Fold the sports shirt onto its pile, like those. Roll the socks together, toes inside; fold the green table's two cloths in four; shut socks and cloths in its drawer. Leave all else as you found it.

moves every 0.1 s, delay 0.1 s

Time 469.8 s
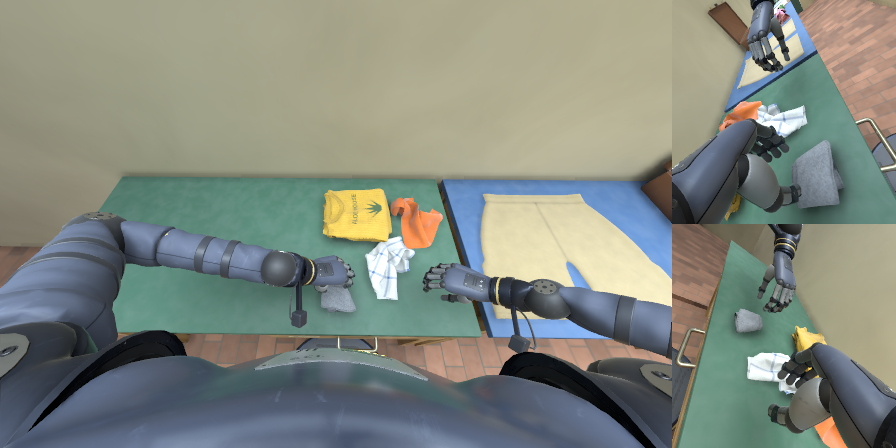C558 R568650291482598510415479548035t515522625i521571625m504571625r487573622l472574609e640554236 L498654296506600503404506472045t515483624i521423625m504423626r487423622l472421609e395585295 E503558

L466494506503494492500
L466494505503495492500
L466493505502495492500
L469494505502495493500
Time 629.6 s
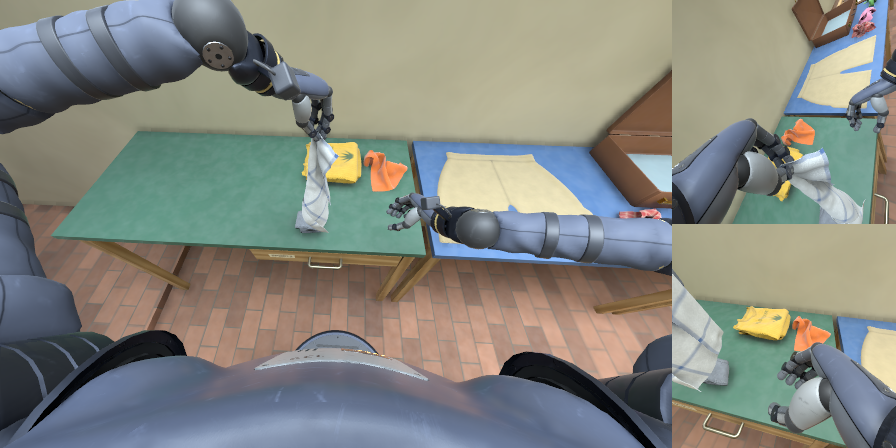C558 R539625333443582508513500599033t515523624i521570625m504571625r488571622l472573609e631557273 L491569346507600506426509433000t516456622i521445625m504443625r487449622l472447609e393533304 E503558

hold
hold
R490505499500498502500t500502500i500499500
R479511500500496505500t500506499i500497500m500498500r500499500l500499500
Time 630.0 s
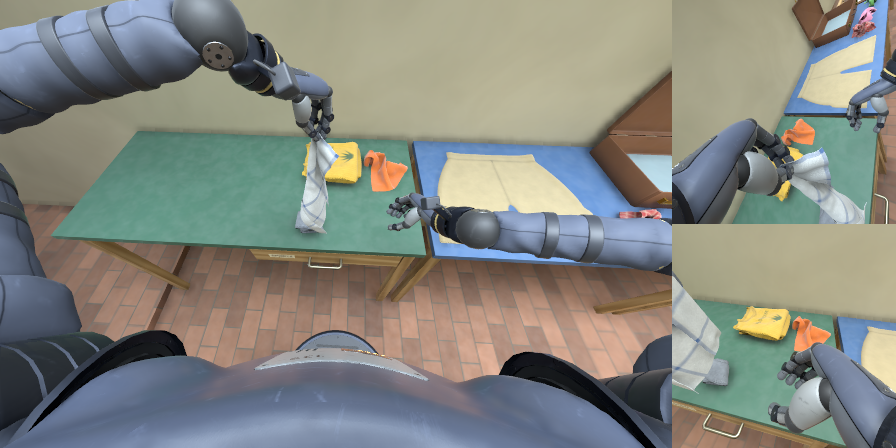C558 R538625333443582508513500599033t515523624i521570625m504571625r488571622l472573609e631557273 L491569346507600506426509433000t516456622i521445625m504443625r487449622l472447609e393533303 E503558

R474514501500495507500t500502500i500499500m500499500e489515515
R474514502500495507500t500507498i500496499m500497499r500498500l501498500
R474514501500495507500t500499500i500499500m500499500
R475514501501495507500t500498500i500501500m500501500r500498500l500498500
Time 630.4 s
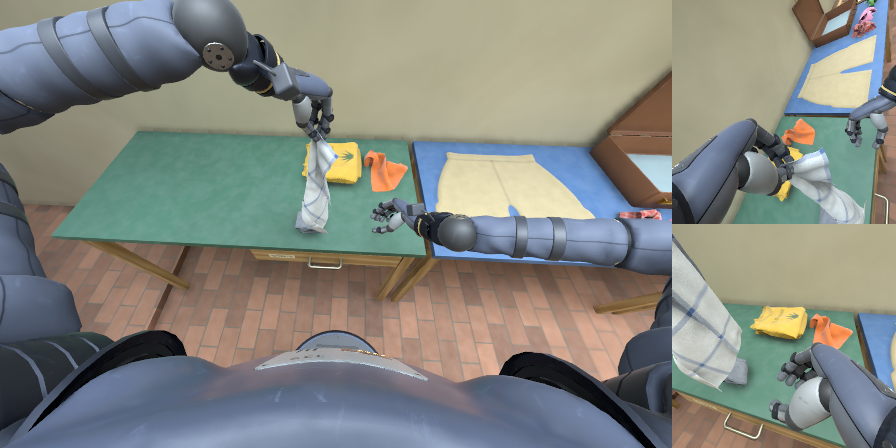C558 R527631333435576503505501600025t515528623i521567625m504569625r488570622l472572609e627563278 L491570346507600506426509433000t516456622i521445625m504443625r487449622l472447609e394533303 E503558

R475513501501495507500t500501500i500499500m500500501l500499500
R475513501500495507500t500499501i500499500m500498500l500499500
R475513501500495506500t500502500m500499500r500499500l500499500
R475514501500495506500t500500501m500497500r500499500l500498500e486521507
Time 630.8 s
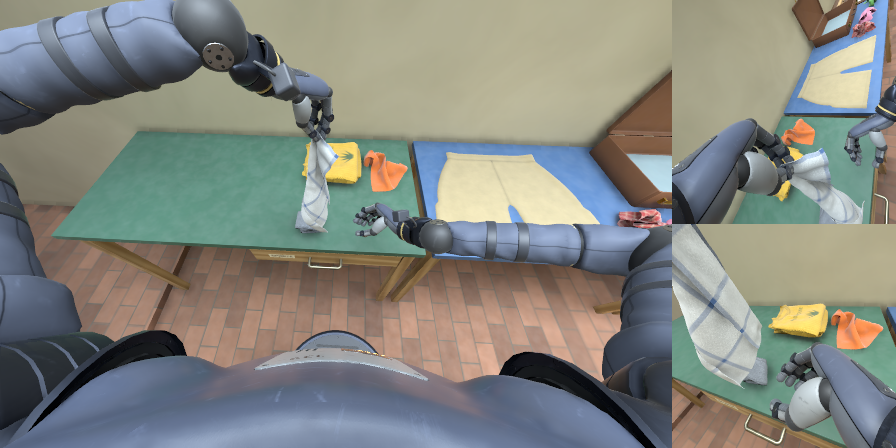C558 R516636333427569497497501600025t515527624i521567625m504568625r488568622l472570609e621572282 L491570346507600506426509433000t516456622i521445625m504443625r487449622l472447609e393533303 E503558

R474513501500495507500t500503500i500499500m500499500r500499500e484523506
R475512501501496507500t500500501m500498500l500499500e484523504
R479509500t500499500e486518504
R484504500500499501500
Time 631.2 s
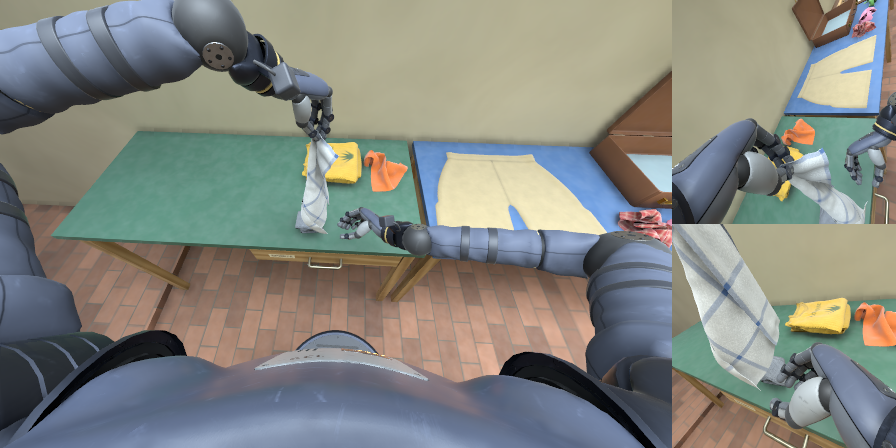C558 R505641333422562493491500600023t515528624i521566625m504567625r488567622l472569609e614582285 L491570346507600506426509433000t516456622i521445625m504443625r487449622l472447609e394533303 E503558

R486502500i500501500
R486502500
R485503500
R486502500
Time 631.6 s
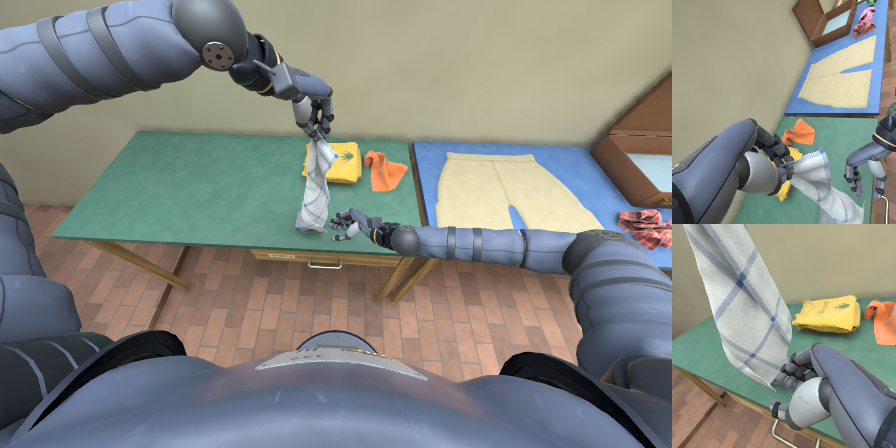C558 R499643333422562492490500600024t515527624i521566625m504566625r488567622l472569609e610585287 L491570346507600506426509433000t516456622i521445625m504443625r487449622l472447609e394533303 E503558

R485502500
R487502500
R491501500
hold
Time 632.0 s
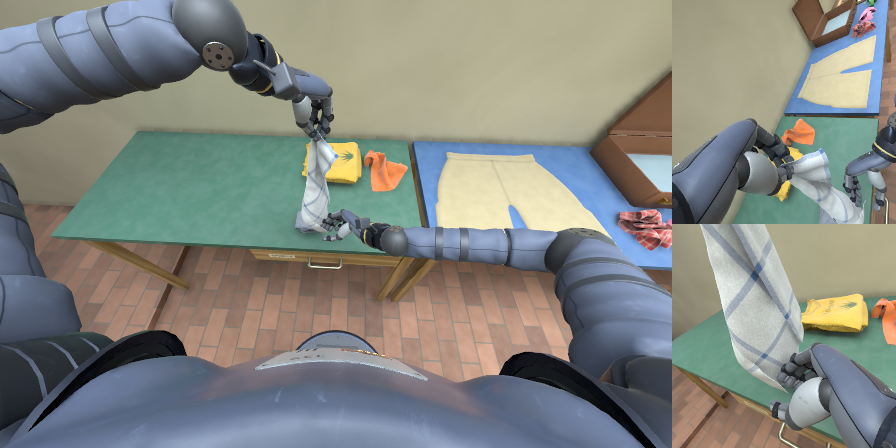C558 R493643333422562492490500600024t515527624i521567625m504566625r488567622l472569609e605588290 L491570346507600506426509433000t516456622i521445625m504443625r487449622l472447609e394533303 E503558

hold
hold
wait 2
R501500500
hold
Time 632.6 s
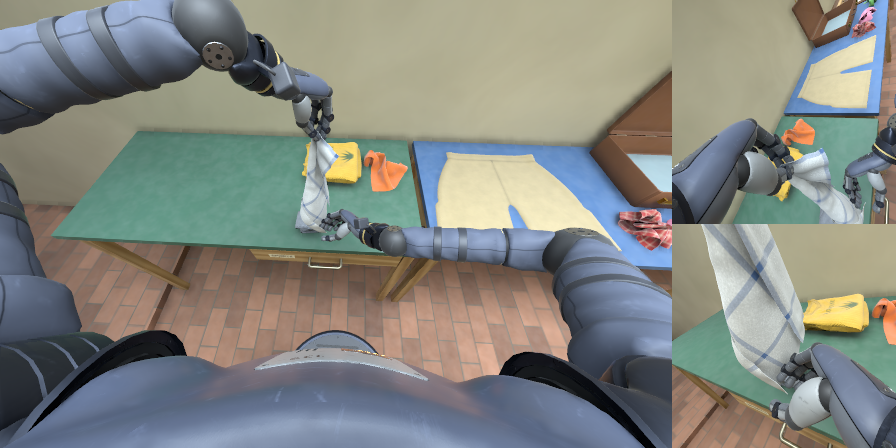C558 R493643334422562492490500600024t515527624i521567625m504566625r488567622l472569609e604588290 L491570346507600506426509433000t516456622i521445625m504443625r487449622l472447609e394533303 E503558

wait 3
Rt500501500i500501500r500498500l500498500
Rt500506499i500498500m500499500
Rt500501500i500501500m500499500
Rt500505499i500498500m500498500
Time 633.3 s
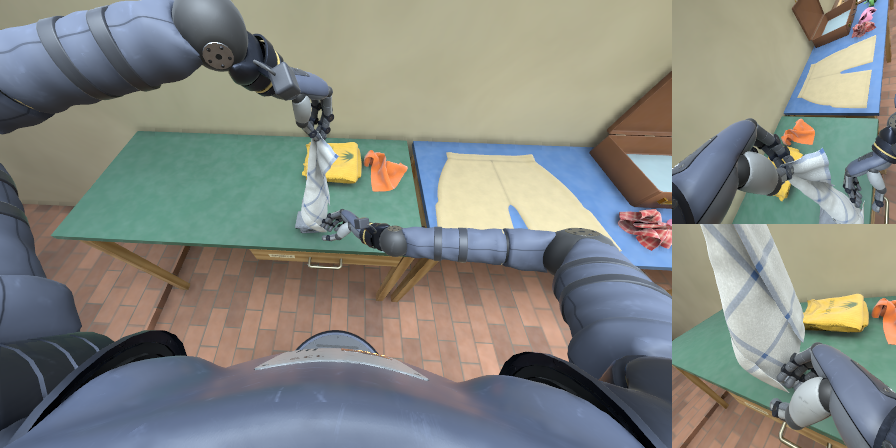C558 R493644334422562492490500600021t515530624i521566625m504566625r488566622l472567609e605588290 L491570346507600506426509433000t516456622i521445625m504443625r487449622l472447609e394533303 E503558

Rt500499500m500499500
Rt500502500
Rt500499501m500498500r500498500l500498500
Rm500499500
Rt500506498i500497499m500498499r500498500
Rt500501500i500501500m500499500
Rt500505499i500499500m500499500r500497500l500498500
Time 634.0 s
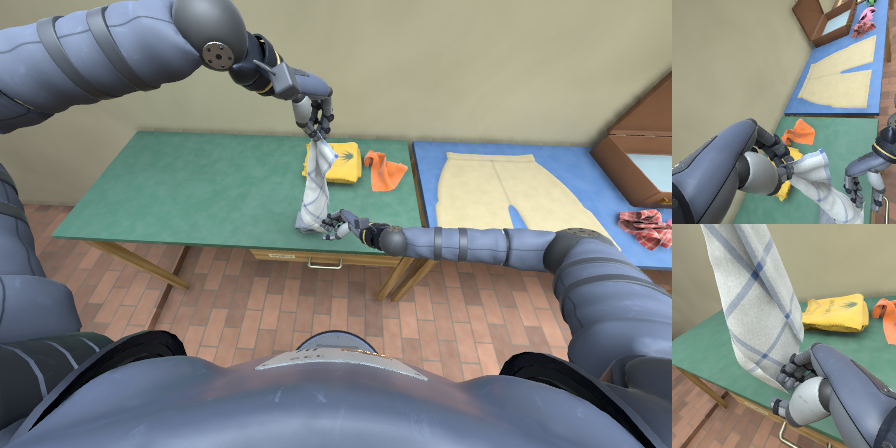C558 R493644334422562492490500600018t515531624i521564625m504563625r488563622l472565609e605588290 L491570346507600506426509433000t516456622i521445625m504443625r487449622l472447609e394533303 E503558

Rt500498501m500499501
Rt500500501i500497501m500498501r500498500
Ri500497501m500498500
Ri500501500
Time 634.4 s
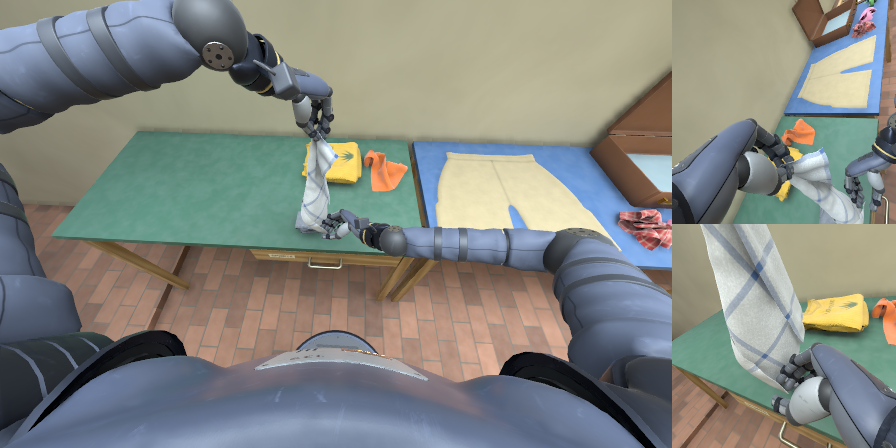C558 R493644334422562492490500600014t515533624i521563625m504562626r488561622l472563609e605588290 L491570346507600506426509433000t516456622i521445625m504443625r487449622l472447609e394533303 E503558

Ri500498500
R499500501t500503499i500497499r500498500l500498500
Rt501507498i500494499m500498499r500494500l500494500
Rt500502500i500499500m500499500r500497500l500496500
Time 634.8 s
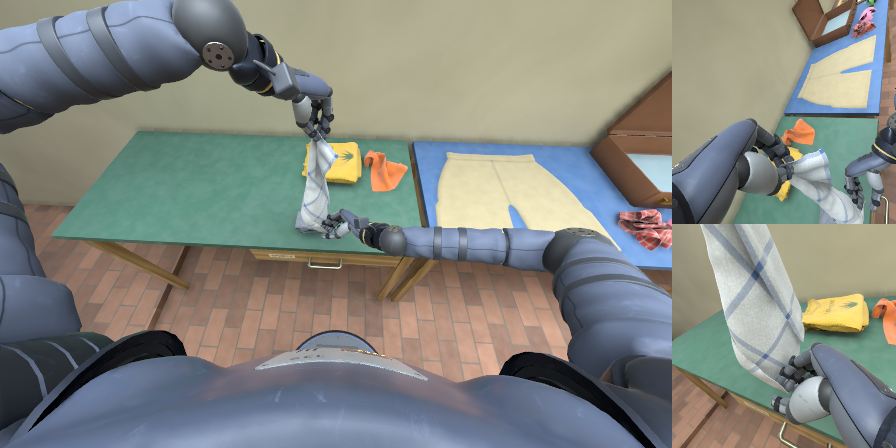C558 R493644334422562492490500600011t515534624i521560625m504560625r488560622l472562609e604588290 L491570346507600506426509433000t516456622i521445625m504443625r487449622l472447609e393533303 E503558

Rt500505499i500498500m500499500r500496500l501496500
Rt499499501m500499501r500501500l501500500
Rt500501500i500499500
Rt501505498i500497499m500498499r500501500l500501500
Rt500501500i500499500m500499500
Rt500504499i500498499m500498499r500496500l500496500
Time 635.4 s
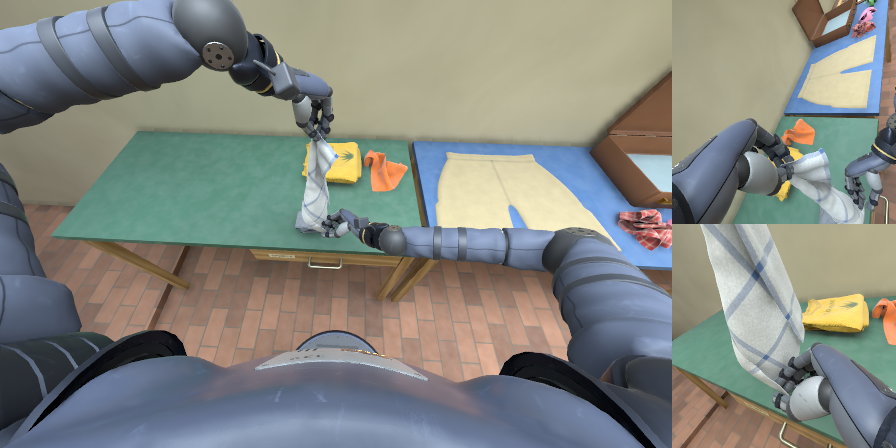C558 R492644334422562492490500600004t515539624i521557625m504558625r488557622l473559609e604588290 L491570346507600506426509433000t516456622i521445625m504443625r487449622l472447609e394533303 E503558

Rt499500502i500497501m500496501r500495500l500495500
Rt500501501m500495500r500495500l500495500
Rt500502501r500495500l500494500
Rt500505500i500494500m500494500r500495500l500495500
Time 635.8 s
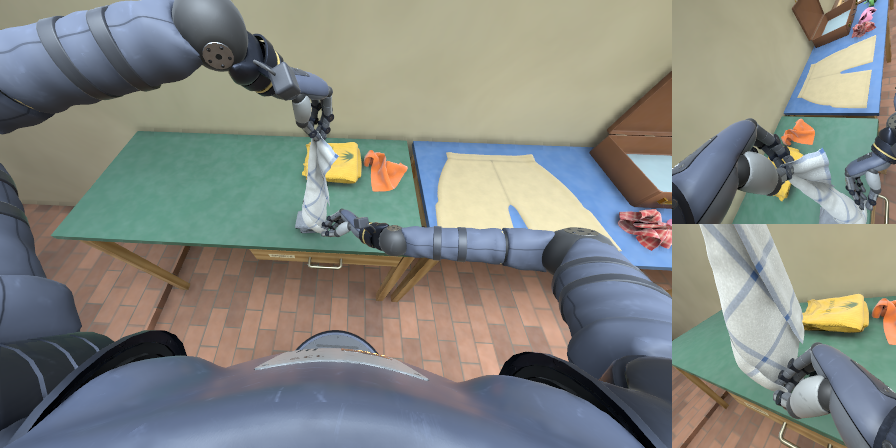C558 R492644334422562492490500600000t515541624i521555626m504554626r488553622l473554609e604588290 L491570346507600506426509433000t516456622i521445625m504443625r487449622l472447609e394533303 E503558

Rt500506500i500494499m500495500r500495500
Ri500493499m500494500
Rt500506498i499495499m500497499
Rt501515496i499491497m500494498
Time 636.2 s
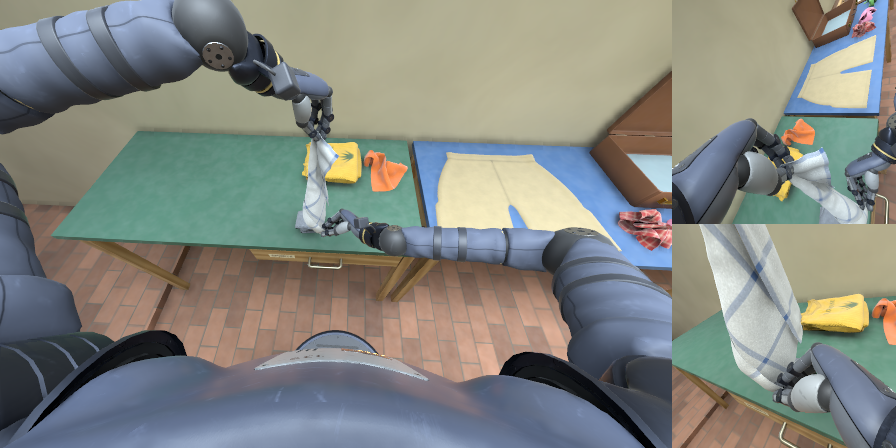C558 R493644334422562492490500600000t515540626i522553626m504551627r488547622l472549609e604588290 L491570346507600506426509433000t516456622i521445625m504443625r487449622l472447609e394533303 E503558

Rt502521493i499488495m501493496
Rt502522493
R500499501i498488495m501493496
hold
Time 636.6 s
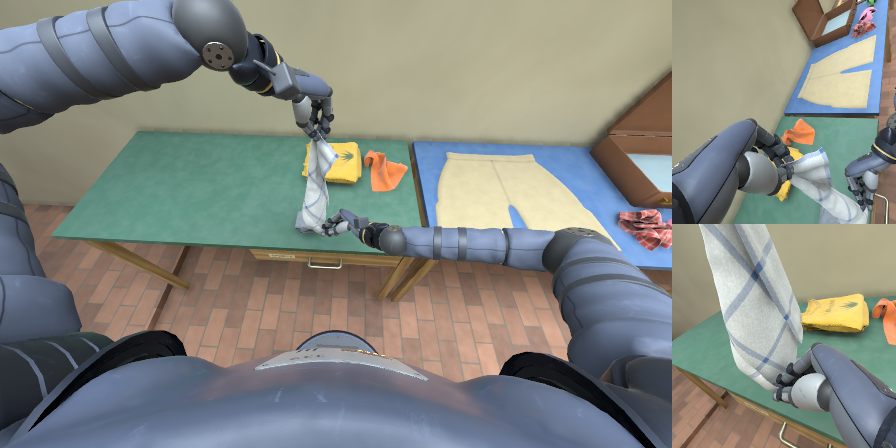C558 R493644334422562492490500600000t516542626i523552626m504549626r488547622l472549609e604588290 L491570346507600506426509433000t516456622i521445625m504443625r487449622l472447609e394533303 E503558

R500500500
hold
hold
hold
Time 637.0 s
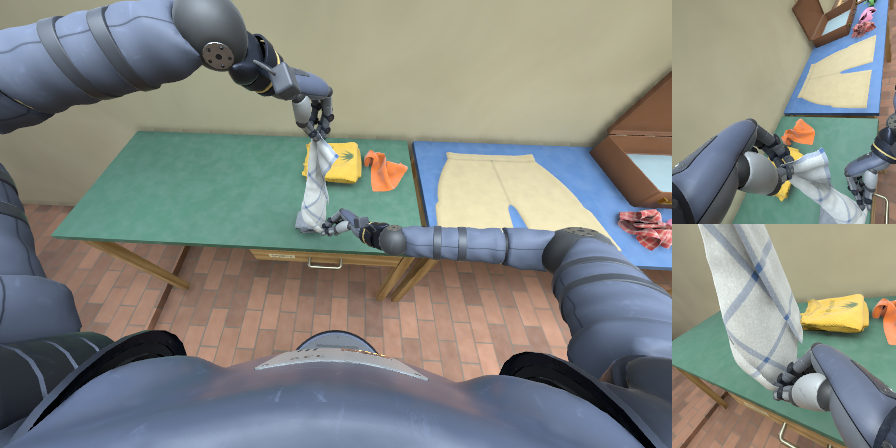C558 R493643334422562492490500600000t515543626i521553626m504549626r488547622l472549609e604588290 L491570346507600506426509433000t516456622i521445625m504443625r487449622l472447609e394533303 E503558

R508492500501500497500
R516484499501500494500
R520481500501500492500e513465510
R520482499500500492500
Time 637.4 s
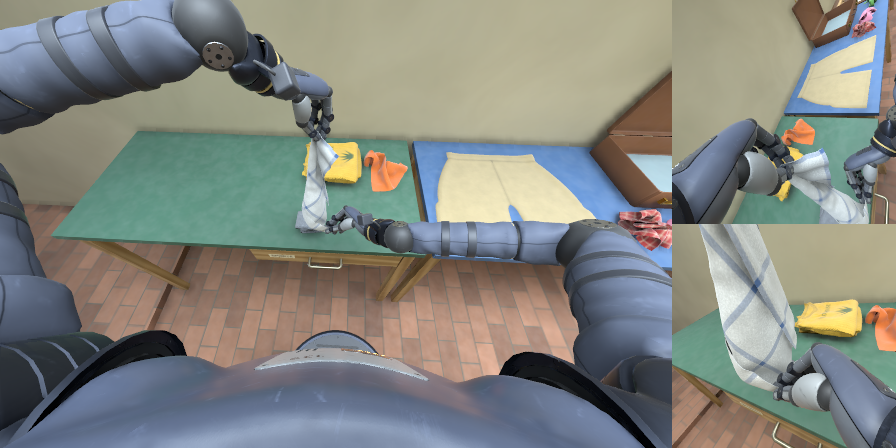C558 R497639334425566493490500600000t515543626i521553626m504549626r488547622l472549609e607583291 L491570346507600506426509433000t516456622i521445625m504443625r487449622l472447609e394533303 E503558

R519482500500500492500
R519482499500500492500
R519481499501500492500
R519481499501500492500
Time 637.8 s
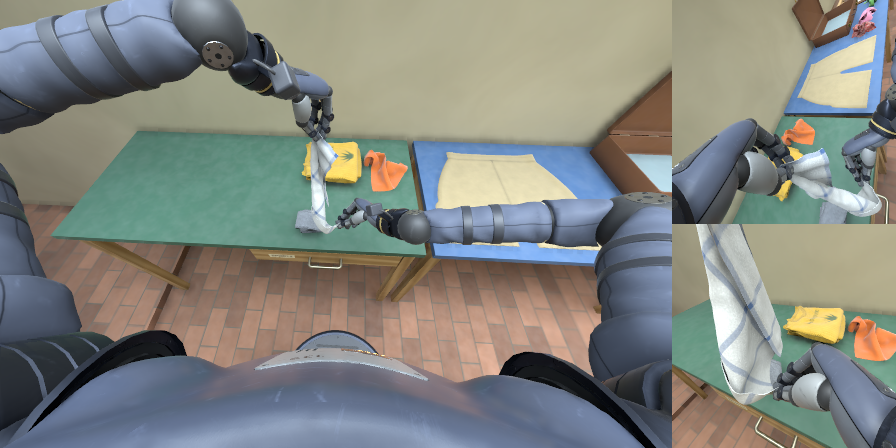C558 R506632334433574494491500600000t515543626i521553626m504549626r488547622l472549609e612569294 L491569346507600506426509433000t516456622i521445625m504443625r487449622l472447609e394533303 E503558

R519482500500499491500
R517483500500499492500e506466501
R511489500
R504496500500500498500
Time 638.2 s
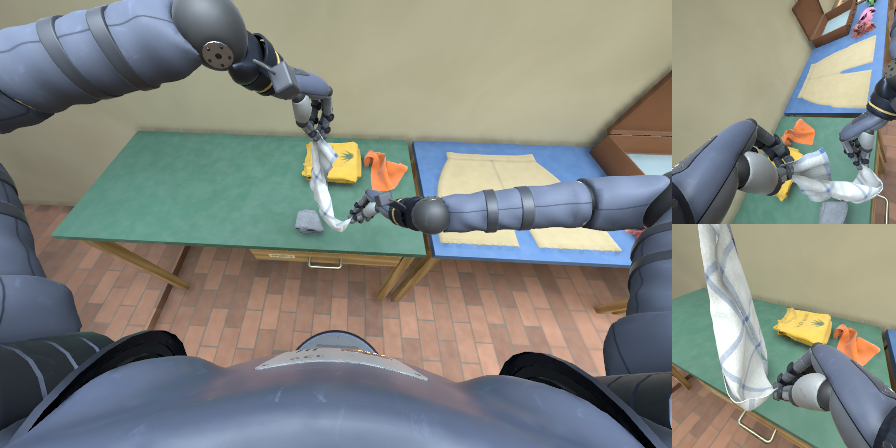C558 R514625334442581495490500600000t516543626i521553626m504549626r488547622l472549609e615556294 L491569346507600506426509433000t516456622i521445625m504443625r487449622l472447609e393533303 E503558

hold
hold
hold
hold
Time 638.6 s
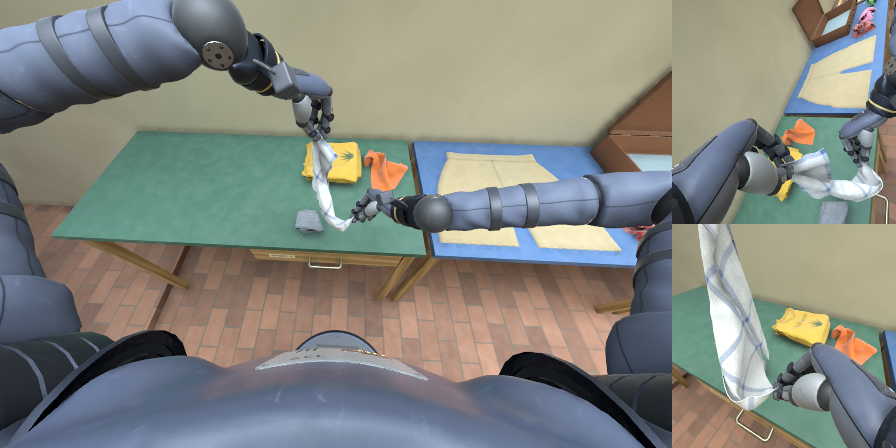C558 R514624334443582494490500600000t516543626i521553626m504549626r488547622l472549609e616554294 L491569346507600506426509433000t516456622i521445625m504443625r487449622l472447609e394533303 E503558

hold
hold
hold
hold
